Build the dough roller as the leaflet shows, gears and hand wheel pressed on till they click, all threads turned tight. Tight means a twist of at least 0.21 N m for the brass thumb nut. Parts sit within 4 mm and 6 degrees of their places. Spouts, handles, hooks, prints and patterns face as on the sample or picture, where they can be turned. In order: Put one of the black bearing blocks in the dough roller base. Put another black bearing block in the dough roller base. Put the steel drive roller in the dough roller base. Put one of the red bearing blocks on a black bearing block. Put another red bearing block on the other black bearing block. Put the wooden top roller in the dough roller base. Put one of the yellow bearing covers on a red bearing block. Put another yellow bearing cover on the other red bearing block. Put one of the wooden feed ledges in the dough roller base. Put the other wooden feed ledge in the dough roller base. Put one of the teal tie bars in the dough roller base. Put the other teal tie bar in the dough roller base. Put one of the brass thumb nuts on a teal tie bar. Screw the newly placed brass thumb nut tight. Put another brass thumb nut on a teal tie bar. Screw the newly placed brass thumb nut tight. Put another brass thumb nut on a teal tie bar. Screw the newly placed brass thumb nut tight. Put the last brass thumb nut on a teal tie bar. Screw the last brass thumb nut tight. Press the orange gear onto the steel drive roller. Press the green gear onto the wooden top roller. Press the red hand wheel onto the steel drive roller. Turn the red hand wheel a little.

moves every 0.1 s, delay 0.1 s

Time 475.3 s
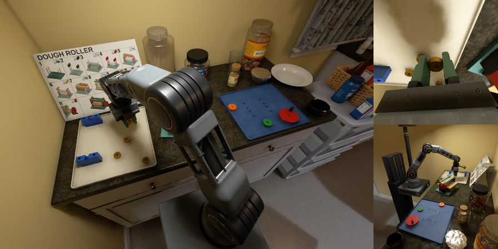C551 R441630360500600500581500559026e496550306

R523479502500482500500
R524482502500482500500
R524483503500482500500
R524484503500481499500
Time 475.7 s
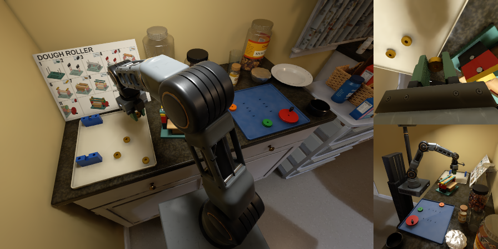C551 R451622361499600500562500579026e504545302

R524484503500481499500
R523485502500482500500
R523484502500482500500
R524484502500482500500
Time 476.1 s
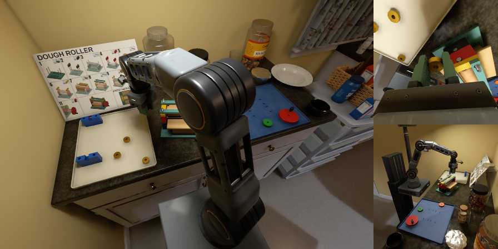C551 R461615362499600500538500593026e510542299

R524485503500482500500
R523485503500482500500
R521488503500483499500
R518493502500486499500
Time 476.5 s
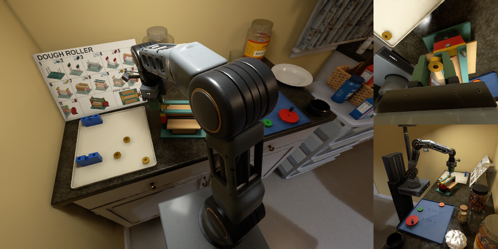C551 R471608363499600500512500599026e515539295

R511502501500491500500
R505509501
R501508500
hold
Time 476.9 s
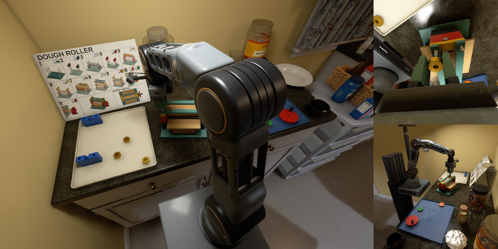C551 R475610364500600500501500600026e517539294

hold
hold
hold
R500502500
R500504500
